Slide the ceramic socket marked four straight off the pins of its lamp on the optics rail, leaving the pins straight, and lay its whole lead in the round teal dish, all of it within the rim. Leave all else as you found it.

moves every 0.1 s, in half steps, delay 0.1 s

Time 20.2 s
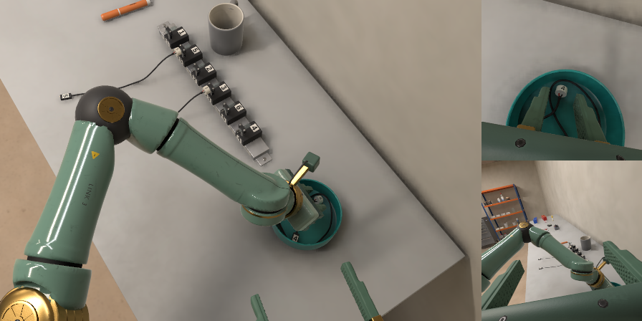C564 R523672295467506594594498533110e574721207 L543760360552579533554500416034e453687363

L474428480503500495500
L466420476504500493540
L457420472506500492536
L452426470504500493525
L454438469505500495500
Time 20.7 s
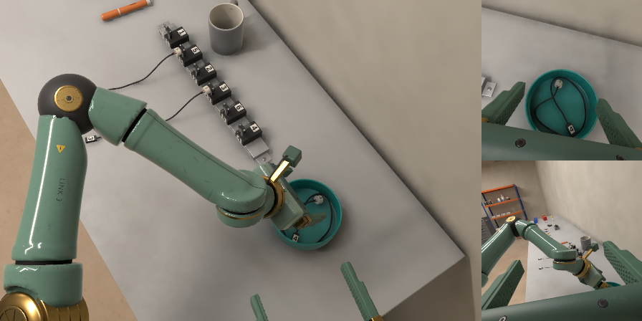C564 R523672295467506594594498533110e574721207 L534741355557574536554500416109e441678362

L459452472503498495500
L468468480501498498500
L477480485501500498500
L488490493
L495496497
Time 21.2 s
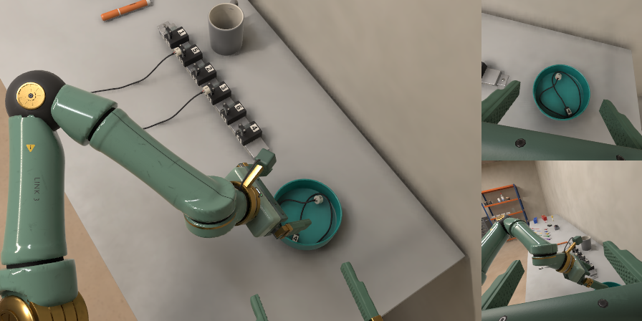C564 R523672295467506594594498533110e574721207 L526731349560571538554499416110e431675361

Le500504500
hold
hold
hold
hold
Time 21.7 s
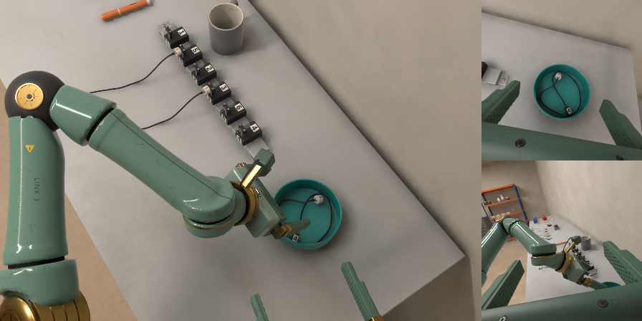C564 R523672295467506594594498533110e574721208 L526731349560571538554499416110e430676361

hold
hold
hold
hold
hold
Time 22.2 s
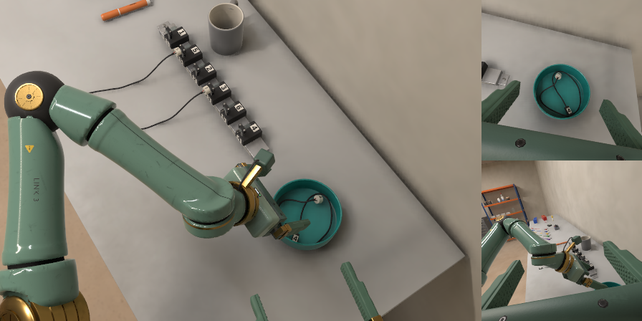C564 R523672295467506594594498533110e574721208 L526731349560571538554500416110e430675361

hold
hold
hold
hold
hold
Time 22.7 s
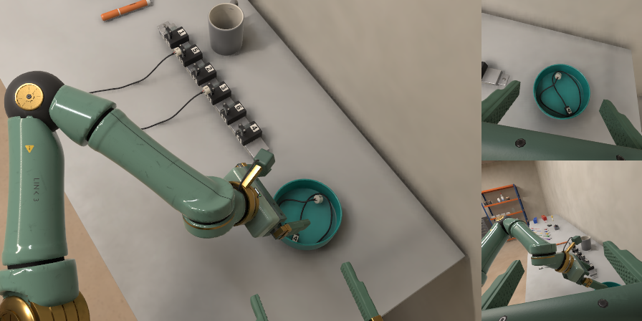C564 R523672295467506594594498533110e574721208 L526731349560571538554500416110e430675361

hold
hold
hold
hold
hold
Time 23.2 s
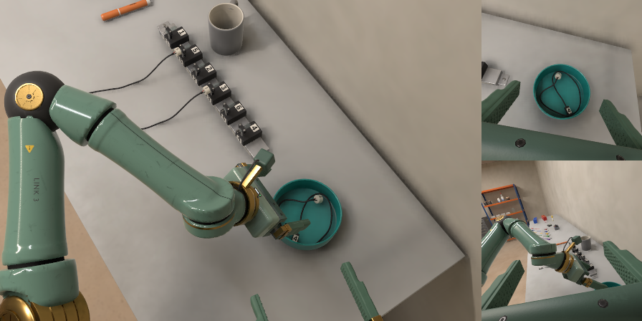C564 R523672295467506594594498533110e574721208 L526731349560571538554500416110e430675361

done
